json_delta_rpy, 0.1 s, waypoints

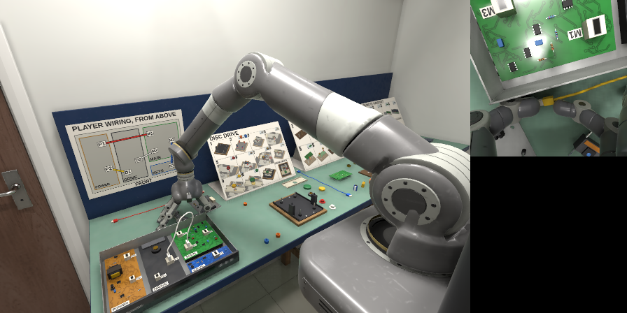R 665 217 826, -8 6 -99, 28 96 3, 16, tips 0 -23 158, 30 114 166, 0 16 159, -30 116 164. Base. Camera -79 402 1380, 82 -44 -37, -49 -87 -5

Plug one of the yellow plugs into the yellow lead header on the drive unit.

{"arm": {"position": {"x": -1.0, "y": -0.8, "z": 8.8}, "rotation": {"roll": -0.1, "pitch": 0.2, "yaw": 0.0}, "grip": 0.01, "thumb": {"thumb_x": 0.0, "thumb_y": 5.1, "thumb_z": -2.4}, "index": {"index_x": 0.0, "index_y": -1.0, "index_z": 1.0}, "middle": {"middle_x": 0.0, "middle_y": -8.0, "middle_z": -3.0}, "ring": {"ring_x": 0.0, "ring_y": -8.0, "ring_z": 5.0}}}
